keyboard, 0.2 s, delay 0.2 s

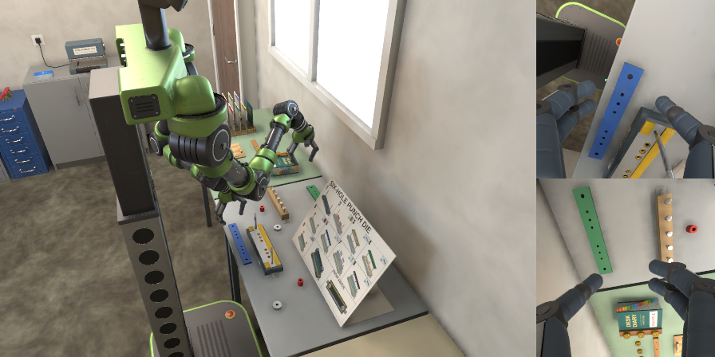R 119 896 1412, 0 100 -1, -98 -1 -22, 51, tips 0 -35 146, 12 34 147, -12 33 147. L -170 1043 1236, 0 100 0, 82 0 58, 68, tips 0 43 145, 12 -42 146, -12 -42 146. Base. Camera 1935, -1 57 82, 100 2 0

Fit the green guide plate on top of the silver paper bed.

R> d20 f40 s7 q1
